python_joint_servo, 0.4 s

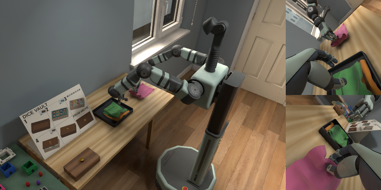R joints 100 -6 15 56 -32 -32 -59, 558 53 72, -2 8 -100, 4 100 8, 0, tips 13 35 103, 20 47 105, 5 46 104, -8 36 47. L joints 121 22 -24 81 -62 -28 -65, 518 292 143, 3 -8 -100, -34 94 -9, 40, tips 13 -13 104, 20 -66 105, 5 -66 105, -9 -33 55. Torso joints 735. Base. Camera -263 1276 1194, 41 -67 -62, -82 -57 8
right.servo_j([1.742, -0.106, 0.267, 0.978, -0.567, -0.561, -1.034])
right.gripper.move(0.000)
right.move_thumb(0.013, 0.035, 0.103)
right.move_index(0.020, 0.047, 0.105)
right.move_middle(0.005, 0.046, 0.104)
right.move_ring(-0.008, 0.036, 0.047)
left.servo_j([2.111, 0.384, -0.417, 1.405, -1.082, -0.497, -1.127])
left.gripper.move(0.040)
left.move_thumb(0.013, -0.013, 0.104)
left.move_index(0.020, -0.066, 0.105)
left.move_middle(0.005, -0.066, 0.105)
left.move_ring(-0.009, -0.033, 0.055)
torso.move(0.735)
base.move(0.000, 0.000, 0.000)

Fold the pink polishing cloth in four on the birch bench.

right.servo_j([1.778, -0.025, 0.276, 1.048, -0.641, -0.547, -1.060])
right.move_thumb(0.015, 0.047, 0.098)
right.move_index(0.019, 0.039, 0.102)
right.move_middle(0.005, 0.041, 0.102)
left.move_middle(0.005, -0.065, 0.105)
